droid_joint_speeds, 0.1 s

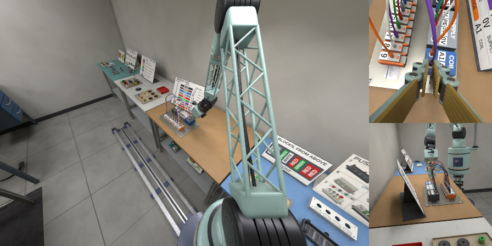R joints 19 50 118 126 23 -164, 823 -162 99, 49 16 -86, 36 -93 3, 8. Torso joints 228. Base. Head -20 44. Camera 56 182 861, 68 -25 -70, -34 -94 0

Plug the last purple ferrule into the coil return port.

[0.00, 0.03, 0.01, 0.10, 0.03, -0.11, 1.00, 0.000, 0.000, 0.000, 0.00, 0.00, 0.00]
